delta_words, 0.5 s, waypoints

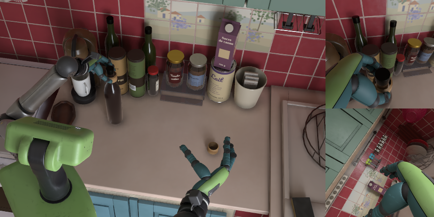R 127 924 618, -22 -6 97, 97 5 22, 96, tips 15 -12 123, 21 106 124, 4 106 125, -13 107 122, -28 104 102. L -180 1220 1136, 58 81 -1, -2 1 -100, 39, tips 15 -17 124, 24 -71 125, 7 -70 126, -10 -42 59, -21 -40 54. Camera 1495, 1 78 62, 100 -2 0

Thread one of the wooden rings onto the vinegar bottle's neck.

R right 0 L left 1 down 18 tipaway 0 close 15t501494499i500503500m499505498r501500500l501500500
